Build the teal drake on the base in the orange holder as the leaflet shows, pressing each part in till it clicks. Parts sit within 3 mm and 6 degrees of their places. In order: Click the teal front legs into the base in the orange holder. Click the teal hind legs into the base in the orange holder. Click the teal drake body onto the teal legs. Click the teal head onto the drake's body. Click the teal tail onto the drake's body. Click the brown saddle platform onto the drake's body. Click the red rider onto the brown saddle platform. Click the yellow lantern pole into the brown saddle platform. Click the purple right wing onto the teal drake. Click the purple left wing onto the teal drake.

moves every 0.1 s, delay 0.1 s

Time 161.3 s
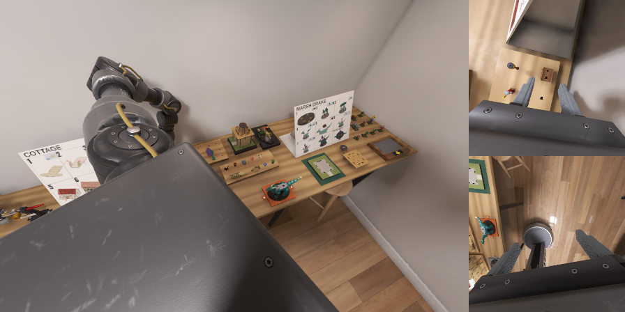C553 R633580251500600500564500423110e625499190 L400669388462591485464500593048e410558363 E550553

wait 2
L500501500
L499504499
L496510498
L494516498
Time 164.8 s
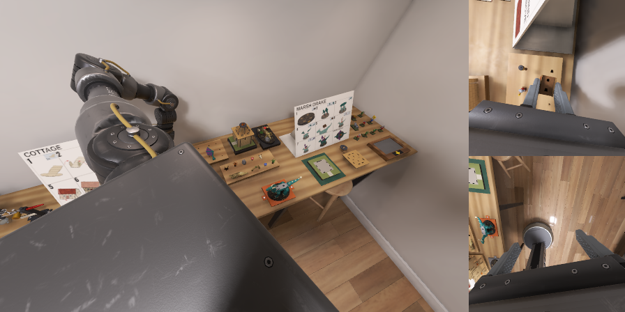C553 R633580251500600500564500423110e625499190 L409659384468594488485507599027e403553358 E550553

L572488489492537487500
L574493488493538487500
L574497486495539487500
L574498485496539487500
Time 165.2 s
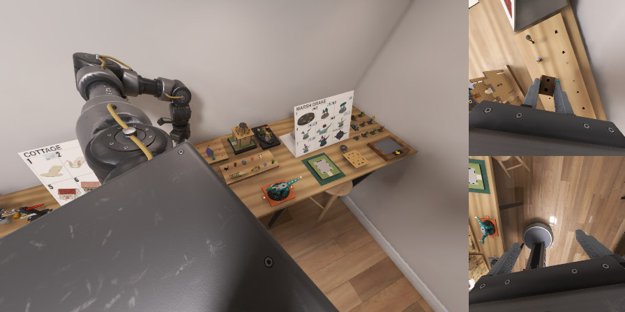C553 R633580251500600500564500423110e625499190 L437654380479598493537515592027e408554362 E550553

L573498483498539487500
L573498482499540488500e530504518
L573498480501540488500e535504518
L573498480502540489500
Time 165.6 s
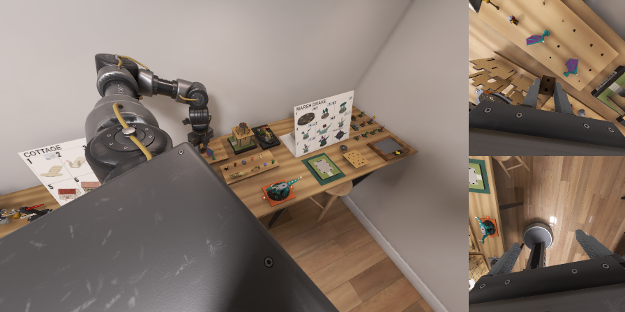C553 R633580251500600500564500423110e625499190 L466653373493600498582507558027e420556369 E550553

L570498478503539490500
L571498477505540491500
L570497476506540491500
L569497475507539491500e552507512
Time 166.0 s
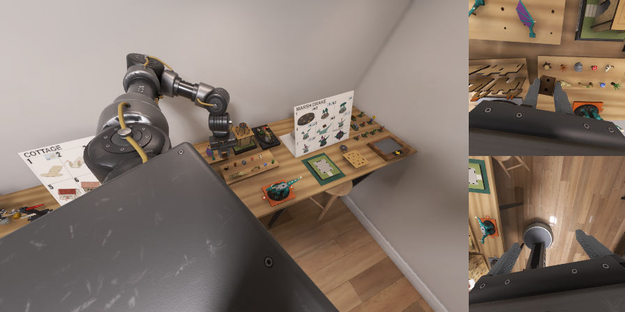C553 R633580251500600500564500423110e625499190 L495653364507600503600493506027e438560376 E550553

L569497473509539492500e557507510
L568497472511539492500e560507506
L568498471512539493500
L567499471513538494500
